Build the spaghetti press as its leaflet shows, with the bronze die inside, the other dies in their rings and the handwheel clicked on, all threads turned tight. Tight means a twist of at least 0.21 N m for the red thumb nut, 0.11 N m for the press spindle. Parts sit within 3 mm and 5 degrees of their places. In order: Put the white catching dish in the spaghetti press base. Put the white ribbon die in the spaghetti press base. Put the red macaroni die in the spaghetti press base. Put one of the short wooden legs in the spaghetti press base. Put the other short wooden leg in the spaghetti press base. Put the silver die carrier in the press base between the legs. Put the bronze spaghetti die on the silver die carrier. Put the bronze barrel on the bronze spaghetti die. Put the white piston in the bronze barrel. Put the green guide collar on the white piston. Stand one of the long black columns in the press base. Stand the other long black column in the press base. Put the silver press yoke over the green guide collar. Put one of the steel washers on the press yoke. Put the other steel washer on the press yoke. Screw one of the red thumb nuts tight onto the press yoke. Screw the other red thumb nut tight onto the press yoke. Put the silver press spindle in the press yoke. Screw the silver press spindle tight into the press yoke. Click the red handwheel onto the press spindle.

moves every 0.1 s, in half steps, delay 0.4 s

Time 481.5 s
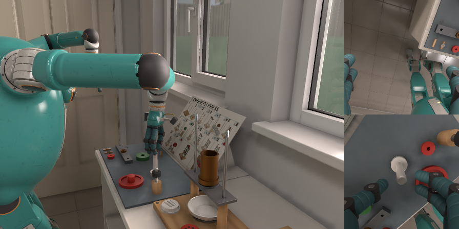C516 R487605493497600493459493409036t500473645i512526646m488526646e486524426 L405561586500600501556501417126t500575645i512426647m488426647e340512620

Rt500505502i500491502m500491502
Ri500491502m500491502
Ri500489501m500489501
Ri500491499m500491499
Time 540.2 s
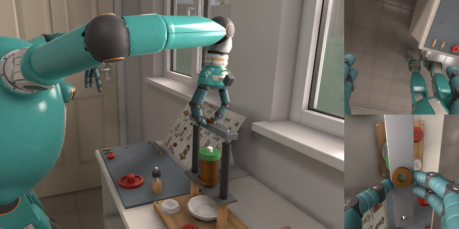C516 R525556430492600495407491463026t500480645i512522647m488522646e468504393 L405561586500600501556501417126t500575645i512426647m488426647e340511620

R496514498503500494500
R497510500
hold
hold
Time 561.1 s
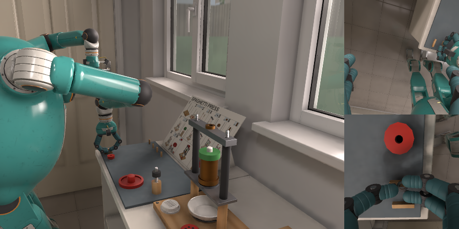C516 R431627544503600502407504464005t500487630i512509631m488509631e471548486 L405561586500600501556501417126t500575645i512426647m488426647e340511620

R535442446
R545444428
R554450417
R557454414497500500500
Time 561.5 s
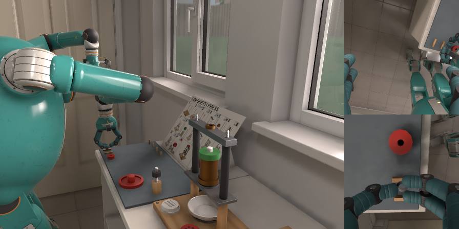C516 R433620542503600502407504464005t500487630i512509631m488509631e475542482 L405561586500600501556500417126t500575645i512426647m488426647e340511620

R556458413
R556458413e522452395
R557456412e514448389
R557454414e504450387
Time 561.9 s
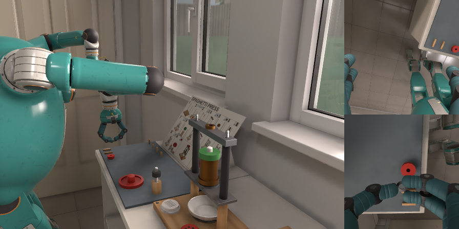C516 R443608526503600503407504464005t500487630i512509631m488509630e485533464 L405561586500600501556500417126t500575645i512426647m488426647e340511620

R557454414e493452384
R558454416e482450383
R557454417
R557452417
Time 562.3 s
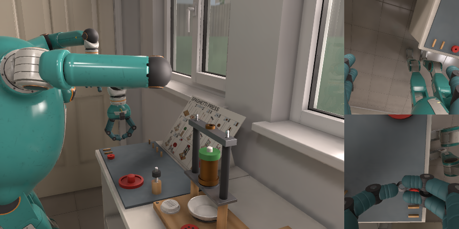C516 R455598507503600502407504464005t500487630i512509631m488509630e488523439 L405561586500600501556500417126t500575645i512426647m488426647e340511620

R557452417497498500500
R558452416
R558452416
R558450419
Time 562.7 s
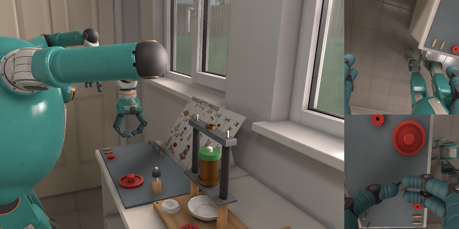C516 R468587486503600502407504464005t500487630i512509631m488509630e482513414 L405561586500600501556500417126t500575645i512426647m488426647e340511620

R557450417
R557450417
R558450416
R560450417
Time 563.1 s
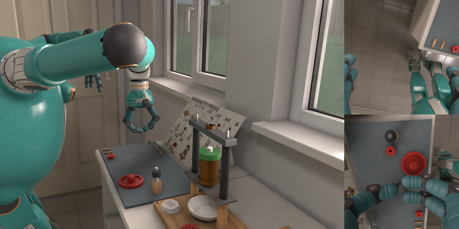C516 R479577470503600502407503464005t500487630i512509631m488509630e469505395 L405561586500600501556500417126t500575645i512426647m488426647e340511620

R562452420499500499500
R567458422
R572464422497500500500
R578468425
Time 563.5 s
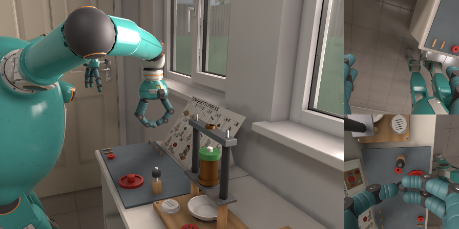C516 R491566452503600502407504464005t500487630i512509631m488509630e456500383 L405561586500600501556500417126t500575645i512426647m488426647e340511620

R582472427
R582476432
R579482438
R567486452
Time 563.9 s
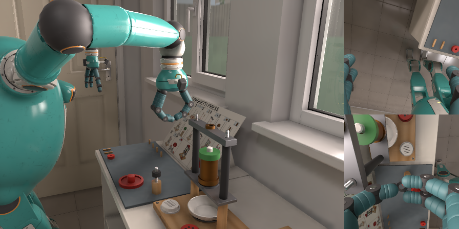C516 R505557434503600502407503463005t500487630i512509631m488509630e452498381 L405561586500600501556500417126t500575645i512426647m488426647e340511620

R547492468
R530496480
R523496484
R515498489
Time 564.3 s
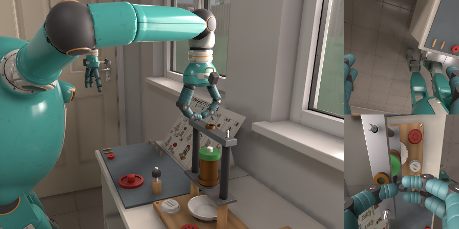C516 R522552419503600502407503463005t500487630i512509631m488509630e456500384 L405561586500600501556501417126t500575645i512426647m488426647e340511620

hold
R501500499
hold
hold
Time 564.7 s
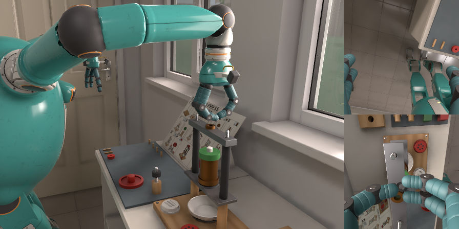C516 R528551415503600501407503463005t500487630i512509631m488509630e459501385 L405561586500600501556501417126t500575645i512426647m488426647e340511620

R512500486500500497500
R524502473500500494500
R525508468500502494500
R519514477
R510516488500500497500
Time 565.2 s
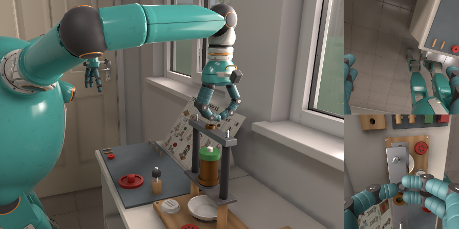C516 R529551414504600501407504463005t500487630i512509631m488509630e459501385 L405561586500600501556501417126t500575645i512426647m488426647e340511620

R503516497
R500514500
R500514500
R500514500
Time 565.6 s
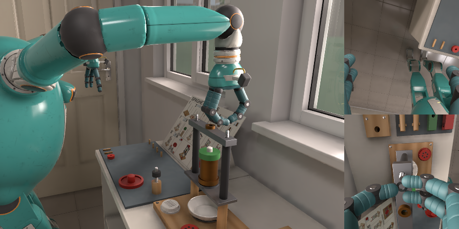C516 R533553408507600501407507464005t500487630i512509631m488509630e459502385 L405561586500600501556501417126t500575645i512426647m488426647e340511620

R500514500
R500518500
R500522500501500501500
R500514500
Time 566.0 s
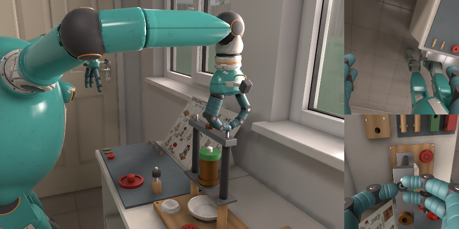C516 R534556408507600501407507464005t500487630i512509631m488508630e459502385 L405561586500600501556501417126t500575645i512426647m488426647e340511620

hold
hold
Rm500497499
R500498500t500502498i500500499m500500499
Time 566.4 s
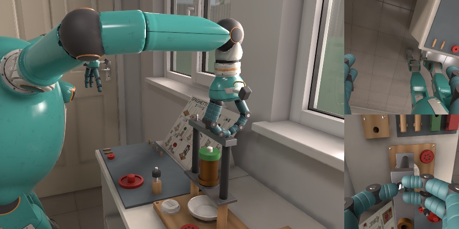C516 R534560408507600501407507464005t500487630i512509631m488509630e459502385 L405561586500600501556501417126t500575645i512426647m488426647e340511620

Rt500499499i500504500m500504500
R500492500t500496500i500507500m500507500
R500474500t500495500i500507500m500507500
R501452499t500497500
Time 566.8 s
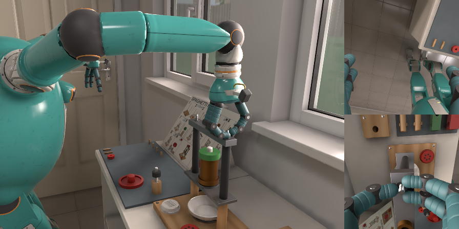C516 R534560408507600501407507464005t500487630i512509631m488509630e459502385 L405561586500600501556501417126t500575645i512426647m488426647e340511620

R503438500499500499500i500502500m500502500
R501438501
R500458500
R500486500
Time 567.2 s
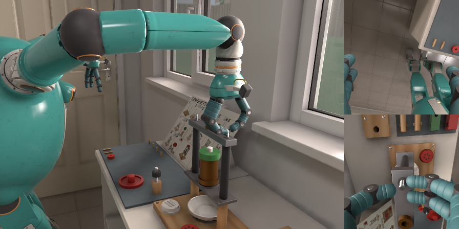C516 R534554408507600502407507464015t500483630i512516630m488515630e459502385 L405561586500600501556501417126t500575645i512426647m488426647e340511620

hold
hold
Rm500500501
Rt500493507i500507507m500507507
